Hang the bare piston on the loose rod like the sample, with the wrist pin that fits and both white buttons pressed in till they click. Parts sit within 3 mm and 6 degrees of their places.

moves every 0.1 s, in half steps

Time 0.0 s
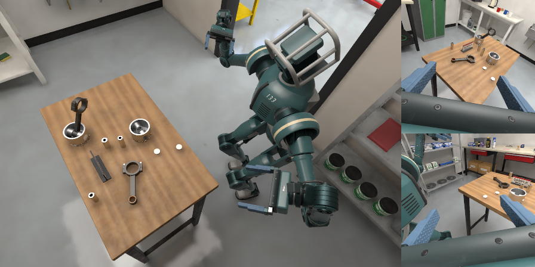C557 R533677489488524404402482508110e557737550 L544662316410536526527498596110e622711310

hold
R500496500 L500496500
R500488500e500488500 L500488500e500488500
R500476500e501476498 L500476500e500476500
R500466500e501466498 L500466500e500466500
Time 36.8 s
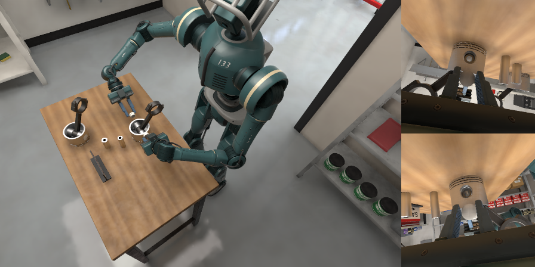C557 R430729427548559436580501560027e441682525 L454730395452560564420500440027e552719369

R500500500500500500500
hold
R500504500 L500504500
R501520496 L497522503
R504540493502502501500 L495542506
R504548493502504501500 L494550508
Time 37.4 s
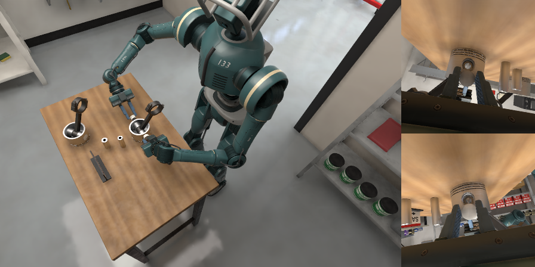C557 R430735426547560436580501560027e441684524 L453736396453560564420500440027e552719370

R505544494 L495548506
R506530492 L494532508
R508516491502500501500 L491516511
R508506488 L492506512497500500500
R509500487 L491502511
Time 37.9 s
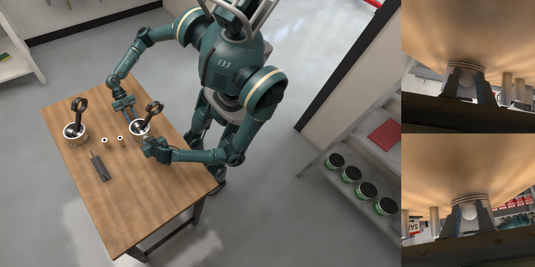C557 R432741423547561436581501559027e442688522 L452742399452561563420500440027e552720373

R508500488 L491500511
R506500490 L492500509
R508500491 L492500509
R506500492 L494500508
R504500495 L496500507
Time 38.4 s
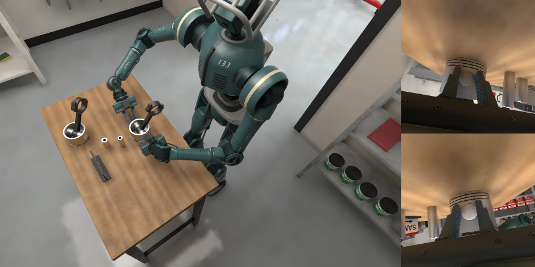C557 R433741421546561436581501559027e442688520 L450742401452561563420499440027e550720374

R504500495
hold
hold
R504500495498500499510 L498500506502500501510
R504500495498500499509 L498500506502500501509
hold
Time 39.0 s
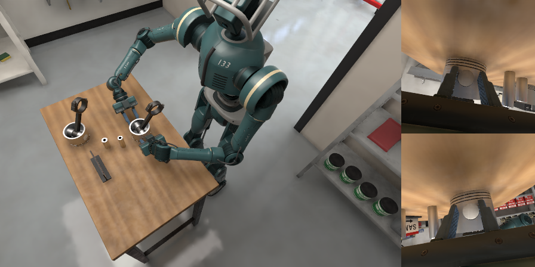C557 R433741421546561435581501559036e442689520 L450742401452561563420499440036e550720374

hold
R503500500 L502500501
R499500504 L504500495
R494500510 L508500491
R491500513 L510500488
R494502510 L509500489
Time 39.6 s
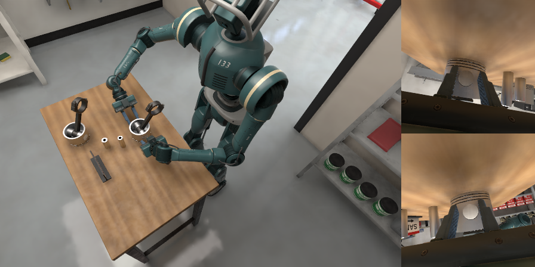C557 R432741423547560435581501559036e442688521 L451742399452561563420499440036e551720373

hold
R499500502
R499500502500500500464 L500500500500500500464
hold
hold
